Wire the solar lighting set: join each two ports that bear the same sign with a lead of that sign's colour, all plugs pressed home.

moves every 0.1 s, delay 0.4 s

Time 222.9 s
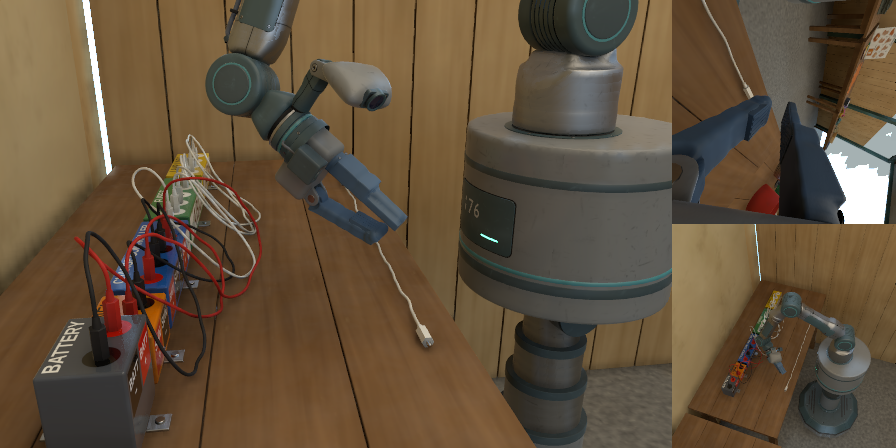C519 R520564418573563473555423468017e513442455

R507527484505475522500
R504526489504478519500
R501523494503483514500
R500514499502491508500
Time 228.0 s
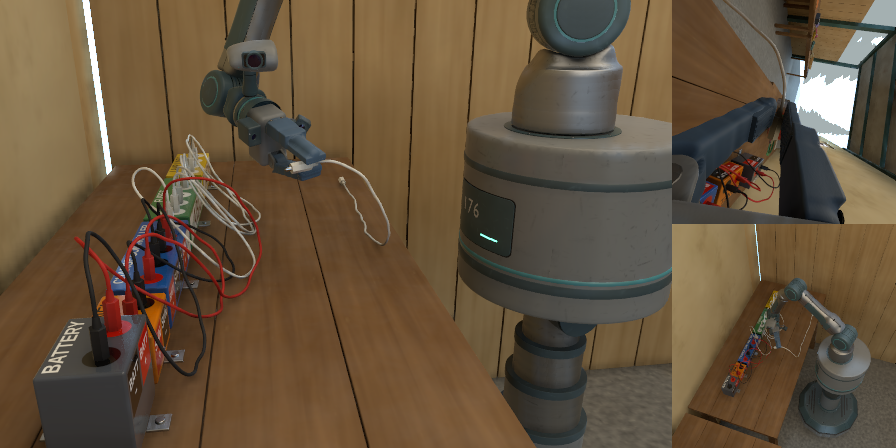C519 R491551453555521419498403474011e500455498

R461488540486527478500
R460490541486527478500
R459492541486527478500
R459495542485528479500
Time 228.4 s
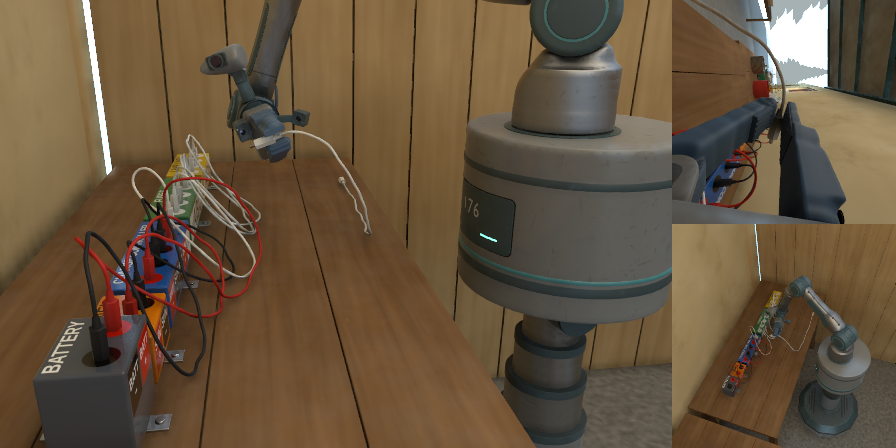C519 R476544468523493403463407498011e500464516

R459498543484527479500
R458503543484527479500
R458508542483527479500
R459517539483527479500
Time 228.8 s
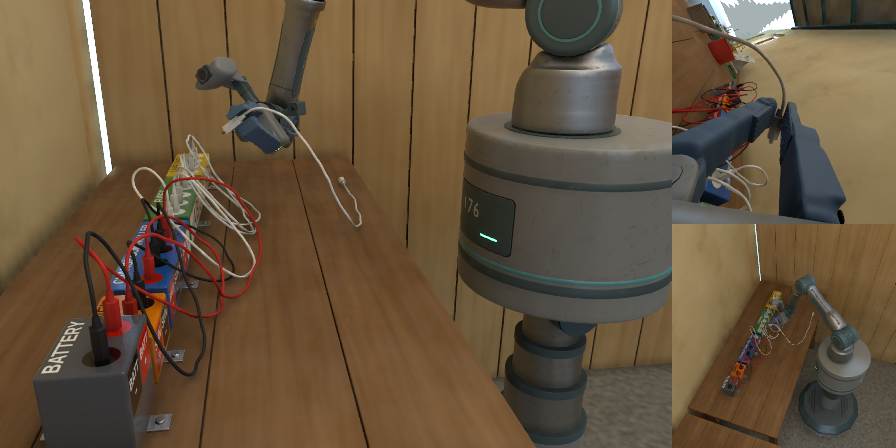C519 R459540485482474405442425532011e504470529

R461526536483527479500
R467539528482526479500
R474547520483525479500
R485549512485522482500
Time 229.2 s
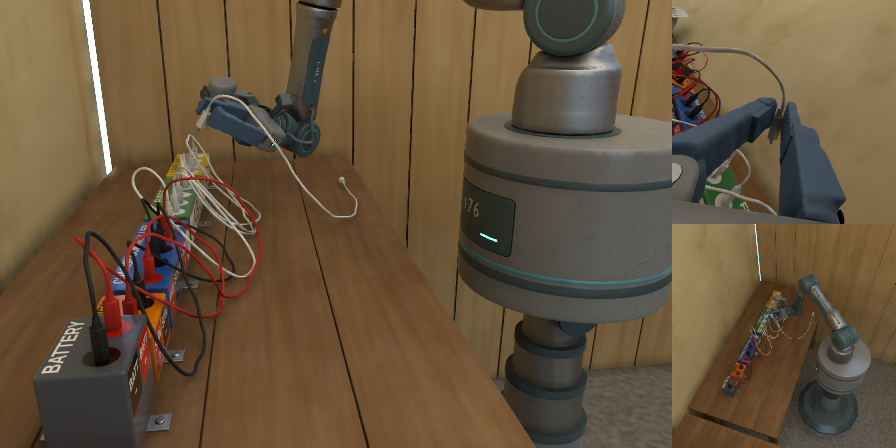C519 R442540502441467426442454567011e506473534

R493541506489517486500
R499525501494510492500
R500510500498504496500
hold
